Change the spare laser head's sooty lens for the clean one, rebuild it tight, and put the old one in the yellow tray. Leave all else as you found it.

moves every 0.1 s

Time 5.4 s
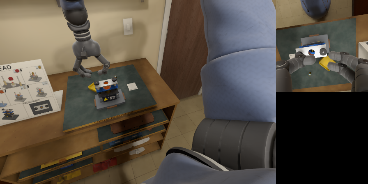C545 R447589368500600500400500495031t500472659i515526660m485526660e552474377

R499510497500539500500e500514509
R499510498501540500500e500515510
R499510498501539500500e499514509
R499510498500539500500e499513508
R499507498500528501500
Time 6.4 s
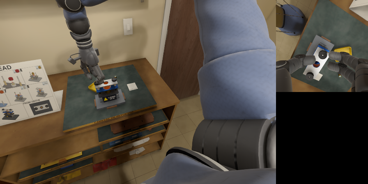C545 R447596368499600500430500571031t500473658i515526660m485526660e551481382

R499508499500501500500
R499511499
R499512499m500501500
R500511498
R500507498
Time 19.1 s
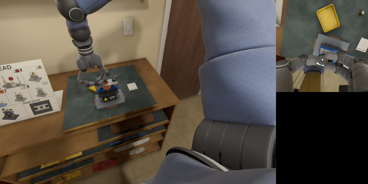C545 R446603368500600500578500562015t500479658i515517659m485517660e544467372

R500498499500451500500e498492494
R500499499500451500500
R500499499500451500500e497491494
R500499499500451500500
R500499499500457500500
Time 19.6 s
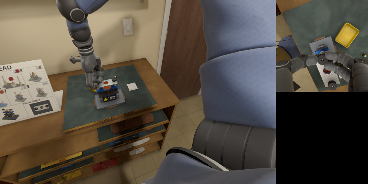C545 R446603368500600500497500600015t500479658i515517659m485517660e542462368

R500499499500475500500
hold
Rt500506497i500497499
Rm500496498
Rt500504498i500498499m500497499
R500499499500501500500t500501500i500499500m500499500
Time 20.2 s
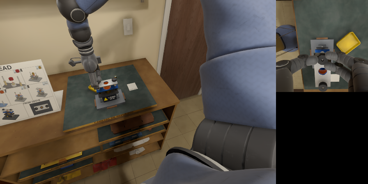C545 R446603368500600500475500597016t500479658i515517660m485517660e542461368

Rt500499500i500501500m500501500e504509507
R499499499500502500500t500498500i500502500m500502500e505514511
R499499498500508500500t500496500i500504500m500504500e507520516
R500499498500524500500t500496500i500505500m500505500e509528521
R500499498500540500500
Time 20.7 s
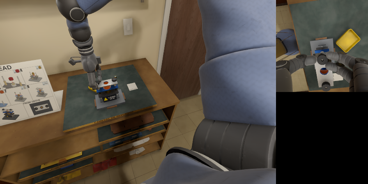C545 R446603368499600500493500600024t500474659i515521660m485520660e545469374

R499499499500546500500t500499500i500503500m500503500
R499498498500547500500t500501500m500502500
R499498498501547500500e502510506
R500499499500547499500
R499499498500548500500e501509506
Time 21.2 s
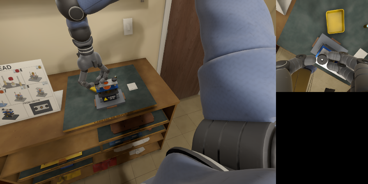C545 R446603368500600500572500569027t500474659i515523660m485524660e547475378

R499499499500547500500
R500499499500547500500
R500499499500547500500e502510506
R500498499501547500500
R499498498501547500500
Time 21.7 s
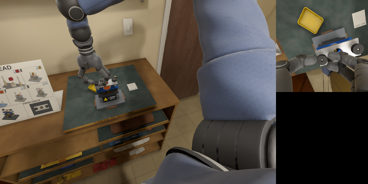C545 R446603368499600500599501487027t500474659i515524660m485524660e548480381

R500499498500547500500e501510505
R500499499500547500500e501504502
R499498499500546500500e500500499
R500498499500545500500
R500499499500546500500e502507504
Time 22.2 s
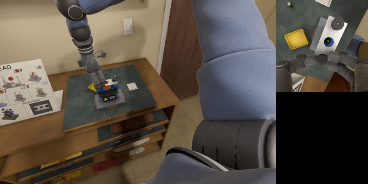C545 R446603368499600500553500415027t500474659i515524660m485524660e548481382

R500499499500546500500
R500499499500547500500
R501499498500547500500e503510505
R500499498500548500500
R500498498500547500500e502508504
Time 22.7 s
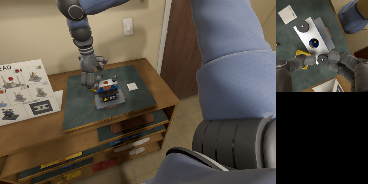C545 R446603368499600500469500405027t500474659i515524660m485524660e549486384

R500499498500547499500
R500499498500547500500e501508504
R500499498500547500500
R501499499500547500500e503509504
R500499499500547500500
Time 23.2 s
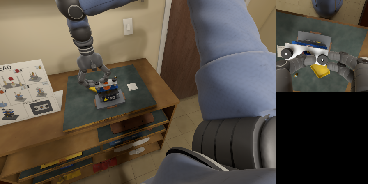C545 R447603368500600500406500465027t500474659i515524660m485524660e550489386

R499498498500547500500e501508504
R499499498500547500500
R499499498500547500500e501508504
R500499498500547500500
R500498498500545500500e502508503
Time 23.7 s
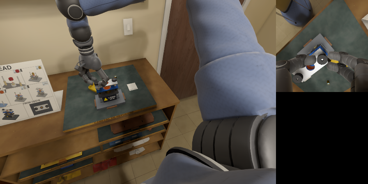C545 R446603368500600500410500543027t500474659i515524660m485524660e550493388

R500499498500529500500
R500498498500511500500
hold
hold
R499499499501499500500t500504500i500497500m500497500e499496498
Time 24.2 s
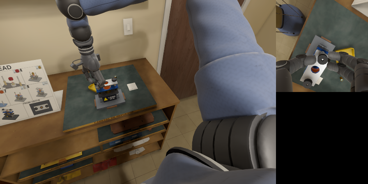C545 R446603368499600500430500572027t500474659i515524660m485524660e550494388

R499499499501498500500t500506500i500495500m500495500e499491496
R500499498500498500500m500495500e500490495
R500499498500495500500t500499500i500495500m500495500e500492496
R499499499500479500500i500495500m500495500e500493497
R499499499500462500500t500499499i500499500m500499500
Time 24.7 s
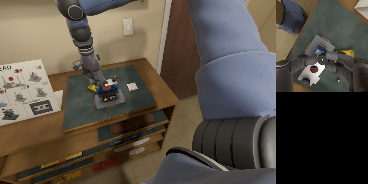C545 R446603368500600500420500560018t500477659i515518660m485517660e549488386

R500498499500454500500t500504498i500500499m500500499e501495497
R501498499500453500500t500507497i500499498m500499498
R500498498500453500500t500507497i500496498m500497498e500494497
R499498499500453500500m500496498
R499498499500452500500t500506497i500495498m500495498e499494497
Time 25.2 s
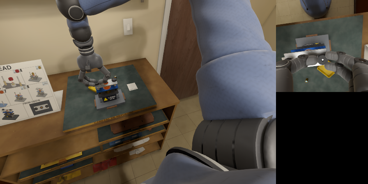C545 R446604368500600500403500477016t500479658i515518660m485517659e549485384

R499498498500453500500i500495498
R499498498500453500500e499494496
R499499498500454500500
R499498498501454500500e500501501
R499498498501454500500
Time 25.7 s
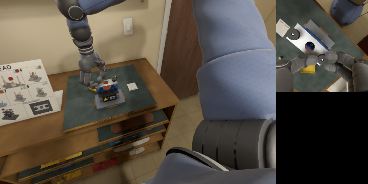C545 R446603368500600500455500411015t500479658i515517659m485516659e548482382

R500499498500453500500
R500498498500453500500e500495497
R499498498500453500500
R500499498500452500500e499493496
R500499498500452500500
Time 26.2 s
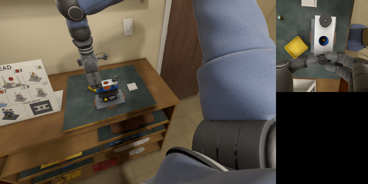C545 R446603368500600500541500409015t500479658i515517659m485516659e547479380

R500498498500453500500e499493496
R500498498500453500500
R500499498500453500500e499494496
R500499498500453500500
R500498498500453500500e499493495
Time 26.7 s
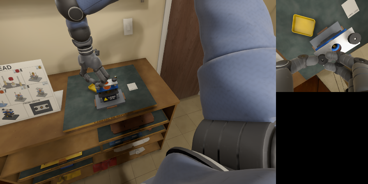C545 R446603368500600500597500474015t500479658i515517659m485516659e546474377

R500498498500453501500
R501498498500453501500e500493495
R501498499500452500500
R500499498500452500500
R500499498500452500500e498492494
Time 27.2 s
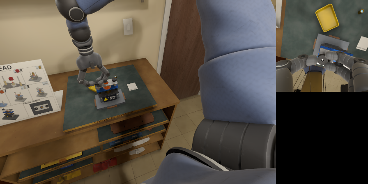C545 R446603368500600500581500559015t500479658i515517659m485516659e545470374

R500498499500451500500
R500498499500450500500
R500499499500450500500e498492494
R500499499500451500500
R500498499500454500500
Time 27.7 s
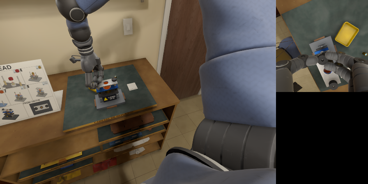C545 R446603368500600500501500600015t500479658i515517659m485516659e543464370

R500498499500471500500e499496497
hold
R499499499500499500500
hold
Rt500505499m500497499
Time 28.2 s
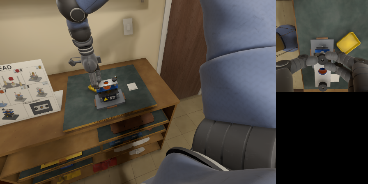C545 R446603368500600500475500597015t500479658i515517659m485516659e543462369

R499498499500501500500t500502500i500499500m500499500e502506505
Rt500499500i500501500m500501500e504509508
R500499499500502500500t500498500i500502500m500502500
R500499498500505500500t500497499i500504499m500503499
R499499498500521500500t500496499i500505500m500505500
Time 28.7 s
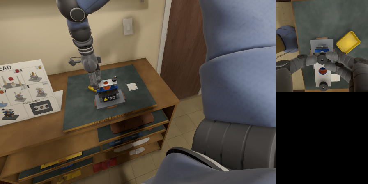C545 R446603368500600500479500598020t500476658i515519659m485518660e544465371

R499499498500538500500
R500499499500546500500t500499500i500503500m500504500e503510507
R500499499501547500500i500502500
R499498498501547500500t500501501m500502500
R499498498500547500500
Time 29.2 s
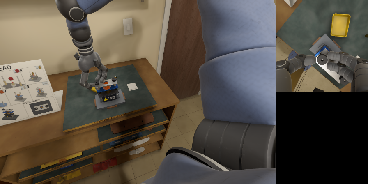C545 R446603368499600500556500583027t500474658i515524659m485523660e545469374

R499499499500547500500e502510507
R500500499500547500500
R499498499500547500500
R500498499500547500500e502510506
R500499499500547500500
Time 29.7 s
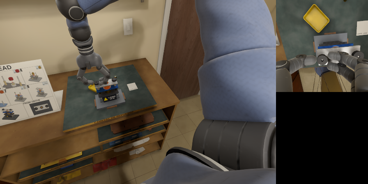C545 R446603368499600500600501508027t500474659i515524660m485524660e547474377

R500499498500547500500
R500499499500547499500e501509506
R500499499500547499500i500500501
R499499498501547500500e501509505
R500499499501548500500
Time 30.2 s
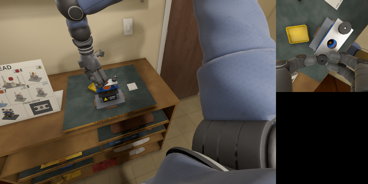C545 R446603368500600500569500428027t500474659i515524660m485524660e547479380

R500498499500547500500e503509505
R501498499500548500500
R500499498500547500500e502509506
R500499498500547500500
R500499499500547500500e502509505
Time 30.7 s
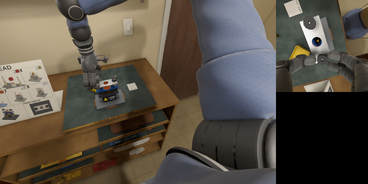C545 R446603368499600500487500401027t500474659i515524660m485524660e549483383

R500499499500547500500
R500498498500547500500
R500499498500547500500e501509504
R500499498500546500500
R500498498500547500500e501507503
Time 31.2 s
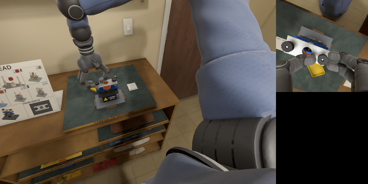C545 R446603368499600500415499447027t500474659i515524660m485524660e549487385

R500499498500548500500
R500499498500547500500
R500499498500547500500e500508503
R499499498500547500500
R499499498500547500500
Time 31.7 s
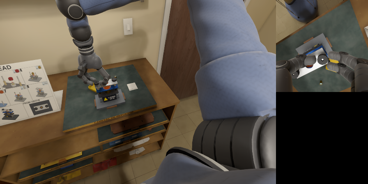C545 R446603368499600500406499533027t500474659i515524660m485524660e550490386

R500499498500546500500e501509504
R500498499500532500500
R500498498500513500500
hold
hold
